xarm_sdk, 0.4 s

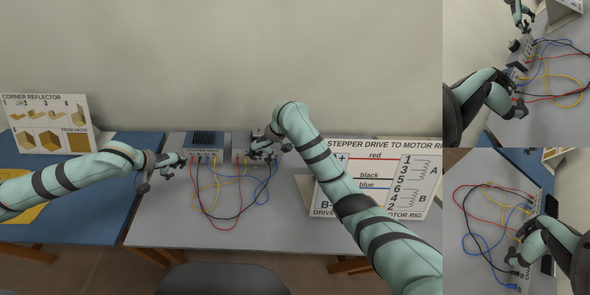R 472 -127 164, -11 -27 -96, 34 89 -30, 14, tips 14 21 91, 14 58 91, 6 36 62. L 408 167 167, 11 -10 -99, -75 65 -15, 14, tips 14 -21 90, 14 -58 92, 5 -36 62. Base. Camera 106 4 599, 70 3 -71, 4 -100 0
right.set_servo_cartesian([471.5, -127.0, 163.8, -162.8, -0.4, 159.3])
right.set_gripper_position(146)
right.move_thumb(13.8, 20.6, 90.6)
right.move_index(14.3, 57.9, 91.2)
right.move_middle(5.7, 36.3, 62.5)
left.set_servo_cartesian([407.9, 166.9, 166.8, -171.6, -0.2, -130.9])
left.set_gripper_position(143)
left.move_thumb(14.4, -21.1, 90.3)
left.move_index(14.5, -58.3, 91.5)
left.move_middle(4.8, -36.2, 62.0)
base.move(0.0, 0.0, 0.0)

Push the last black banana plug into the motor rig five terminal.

finish()
